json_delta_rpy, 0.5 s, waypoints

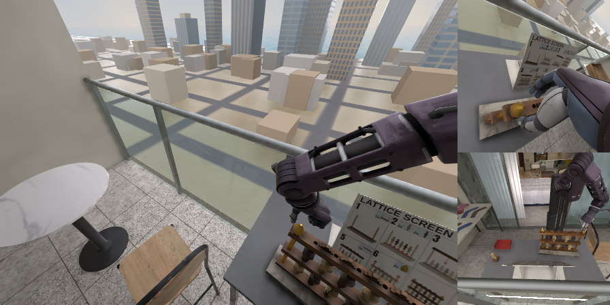R 416 -141 325, -2 9 -100, 30 -95 -9, 42, tips 12 12 104, 20 66 105, 5 67 105, -8 34 56, -18 33 50. Base. Head 10 38. Camera 136 14 746, 78 14 -61, 18 -98 0

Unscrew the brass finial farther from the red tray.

{"arm": {"position": {"x": -1.2, "y": -1.7, "z": 0.5}, "rotation": {"roll": -0.5, "pitch": 0.4, "yaw": -1.5}, "thumb": {"thumb_x": 0.1, "thumb_y": -0.1, "thumb_z": 0.0}, "index": {"index_x": 0.0, "index_y": 0.2, "index_z": 0.0}, "middle": {"middle_x": 0.0, "middle_y": 0.2, "middle_z": 0.0}, "ring": {"ring_x": 0.0, "ring_y": -0.1, "ring_z": -0.1}, "little": {"little_x": 0.2, "little_y": 0.0, "little_z": 0.1}}, "base": {"forward": 0.1, "left": 0.2, "turn_left": 0.0}, "head": {"pan": -1.0, "tilt": 0.7}}
